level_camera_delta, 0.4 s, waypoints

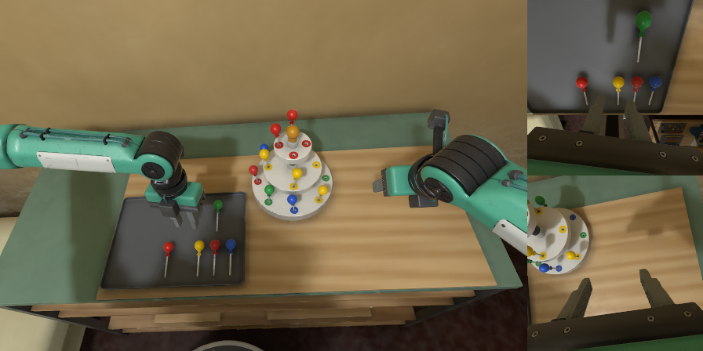R 231 520 308, -1 90 44, 100 0 2, 70. L -223 631 294, -1 98 -19, 99 -2 -17, 30. Base. Camera 763, -6 83 55, 100 7 0

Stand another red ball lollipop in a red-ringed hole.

R500500500 L432546449448481507508 B500500500
